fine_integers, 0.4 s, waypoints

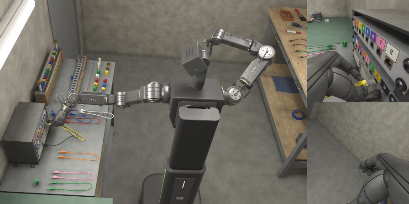R 545 -159 354, 0 0 -100, 100 0 0, 81, tips 13 -10 103, 18 89 104, 3 90 105, -11 90 102, -24 88 86. L 79 795 105, -3 66 -75, 100 2 -2, 3, tips 13 -28 105, 14 -49 106, 6 -38 53, -8 -36 47, -18 -35 43. Base. Camera -1159 343 1588, 70 -7 -71, -2 -100 8
54493,-15907,35351,-22223,-22196,37,8060,1253,-1035,10329,1775,8899,10427,330,8962,10528,-1055,8990,10218,-2367,8784,8576,7929,79458,10524,-17885,-18034,-6442,275,1332,-2799,10467,1429,-4889,10596,572,-3779,5308,-843,-3597,4686,-1816,-3472,4268,0,0,0

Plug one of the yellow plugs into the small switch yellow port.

54497,-15906,35349,-22229,-22189,14,8060,1252,-1034,10329,1776,8898,10428,330,8961,10528,-1056,8989,10218,-2367,8783,8577,7986,80237,10557,-17936,-17999,-6448,0,1446,-4160,10051,1577,-3593,10105,568,-3728,5375,-859,-3581,4663,-1782,-3472,4264,4,-5,-3
